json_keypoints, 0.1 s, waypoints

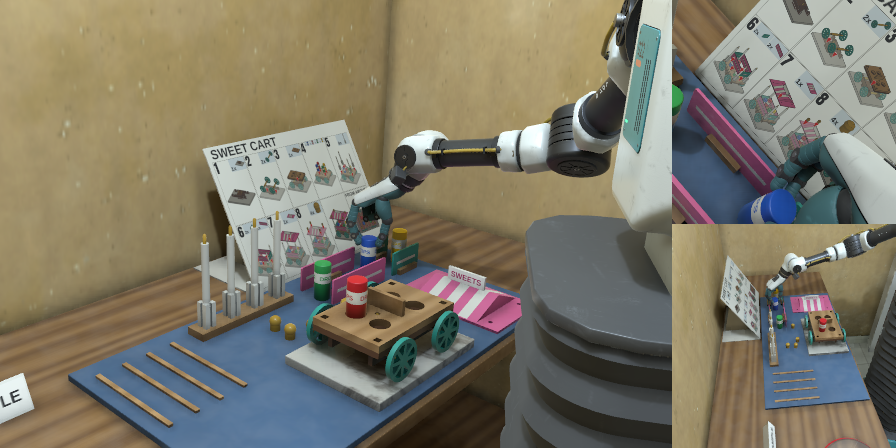R 403 -646 88, 0 0 -100, 97 -25 0, 26, tips 15 26 124, 24 66 125, 7 67 125, -10 40 58, -21 41 53. Base. Camera 219 711 617, 17 -92 -34, -98 -20 3
{"arm": {"points": [403.1, -645.9, 207.5, 380.7, -640.2, 87.6, 424.8, -651.7, 87.5], "thumb": [15.1, 26.1, 124.4], "index": [24.1, 66.2, 125.1], "middle": [6.7, 67.2, 125.3], "ring": [-9.7, 40.4, 58.2], "little": [-21.4, 40.6, 53.0]}, "base": [0.0, 0.0, 0.000]}

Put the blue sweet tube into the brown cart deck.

{"arm": {"points": [406.5, -637.7, 237.4, 391.8, -633.6, 117.3, 422.2, -641.5, 117.4], "thumb": [15.4, 36.2, 122.3], "index": [23.4, 62.1, 124.2], "middle": [6.5, 61.2, 123.3], "ring": [-9.7, 41.3, 56.6], "little": [-21.3, 41.7, 51.6]}, "base": [-0.4, 0.1, 0.000]}
